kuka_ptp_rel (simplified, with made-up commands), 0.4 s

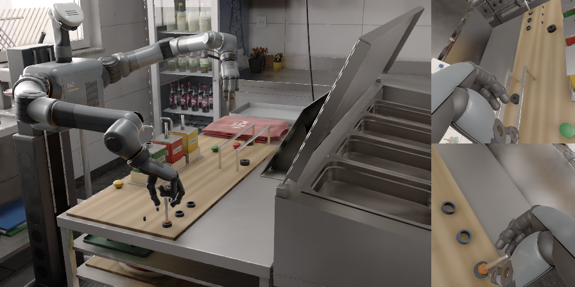R joints 72 65 -71 58 111 -52 -29, 728 -403 89, 1 0 -100, 87 49 1, 26, tips 17 26 124, 25 68 125, 6 68 124, -13 40 67. L joints 83 80 -66 92 118 -66 -25, 624 254 241, -1 0 -100, -57 82 0, 36, tips 17 -21 124, 26 -73 124, 6 -73 124, -13 -40 67. Torso joints 632. Base. Camera 1389 -1451 649, -41 86 -31, 90 43 -2

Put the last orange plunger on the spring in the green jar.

R: PTP_REL {A1 -0.70, A2 -0.60, A3 0.21, A4 -0.62, A5 -0.04, A6 0.48, A7 -0.52}
R: GRIP(26.5)
L: GRIP(35.9)
